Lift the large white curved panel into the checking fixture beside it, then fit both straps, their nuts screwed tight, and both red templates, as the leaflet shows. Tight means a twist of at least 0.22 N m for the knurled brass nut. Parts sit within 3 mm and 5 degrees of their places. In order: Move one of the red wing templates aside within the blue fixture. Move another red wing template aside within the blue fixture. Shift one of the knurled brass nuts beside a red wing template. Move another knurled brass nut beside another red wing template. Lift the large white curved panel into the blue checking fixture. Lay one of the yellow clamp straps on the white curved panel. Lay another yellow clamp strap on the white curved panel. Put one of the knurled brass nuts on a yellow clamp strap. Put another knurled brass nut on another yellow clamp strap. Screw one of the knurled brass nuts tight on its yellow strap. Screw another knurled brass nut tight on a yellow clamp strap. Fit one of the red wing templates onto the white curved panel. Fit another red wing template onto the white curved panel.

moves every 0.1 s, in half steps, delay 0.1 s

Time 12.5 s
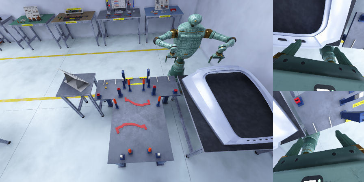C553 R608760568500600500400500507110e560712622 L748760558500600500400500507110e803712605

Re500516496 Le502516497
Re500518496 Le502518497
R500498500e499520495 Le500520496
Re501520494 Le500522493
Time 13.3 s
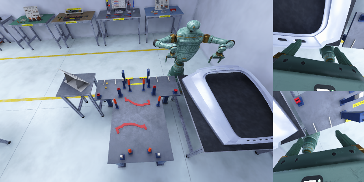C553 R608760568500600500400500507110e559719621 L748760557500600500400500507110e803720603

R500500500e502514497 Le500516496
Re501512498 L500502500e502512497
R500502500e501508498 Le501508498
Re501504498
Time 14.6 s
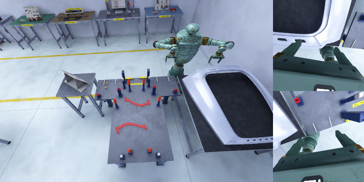C553 R608760568499600500400499507110e559723620 L748761558500600500400500507110e802724602

B497491502
B496489502
B495487503
B494485503
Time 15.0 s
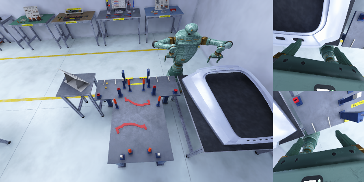C553 R604760569499600500400499507110e555723621 L744761560501600500400500507110e798724605

B493483504
B492481504
B492478505
B491476505
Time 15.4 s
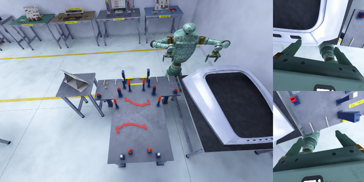C553 R598760572499600500400499506110e550723622 L738760564500600500400500506110e793724609

B490475505
B490473506
R501498503 B489471507
B488469507
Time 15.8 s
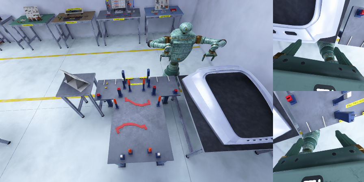C553 R589760575499600500400499504110e540723625 L729760570500600500400500504110e783724615

B487467507
B487465507
B486463508
B486462508
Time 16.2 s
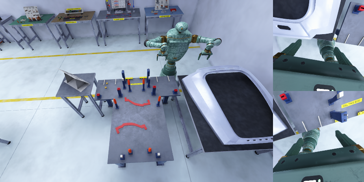C553 R578760580500600500400500502110e528723628 L718760577501600500400501502110e771724623

B485461508
B484459509
B484458509
B484457509
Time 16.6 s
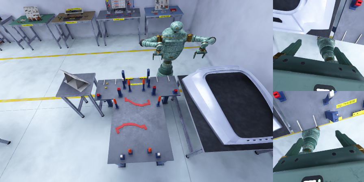C553 R564760585500600500400500499110e513723632 L704760586501600500400501499110e756724633

B483455510
B482454510
B482452510
B482451510
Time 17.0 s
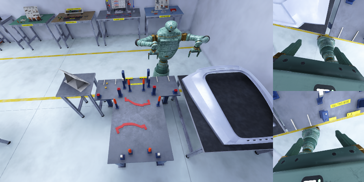C553 R548760590499600500400499496110e496723635 L688761595500600500400501497110e739724643

B481451511
B481450511
L501498503499500502500 B481449511
B480449511
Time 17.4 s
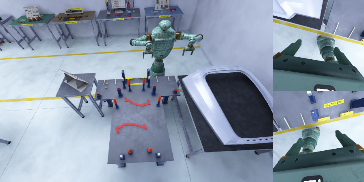C553 R530760595499600500400499493110e477723639 L670760604500600500400500493110e720724654

B480448511
B480447511
B480447511
B480446511
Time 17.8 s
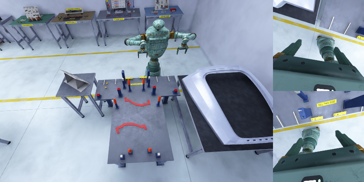C553 R511760600500600500400500490110e457723642 L651760614500600500400500490110e699724666

B480446512
B480446512
B479446512
B479446512
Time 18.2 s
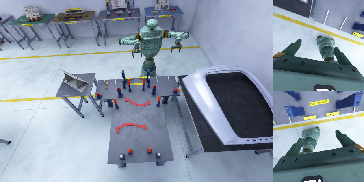C553 R492760604499600500401499487110e436723644 L630760623500600500401500487110e678724676

B480446511
B480446511
B480446511
B479446512
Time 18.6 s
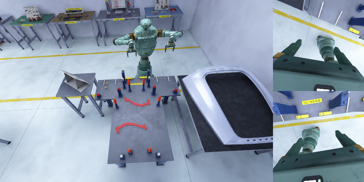C553 R472760608500600500401500483110e415723646 L610760631500600500401500483110e655724686

B480447512
B480448511
B481449511
B481449511
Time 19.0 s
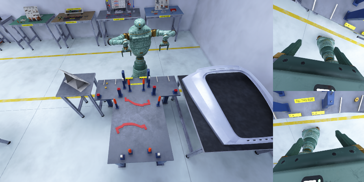C553 R452760611500600500402500480110e394723647 L589760639500600500402500480110e633724695

B481449511
B481451510
B481451510
B482453510
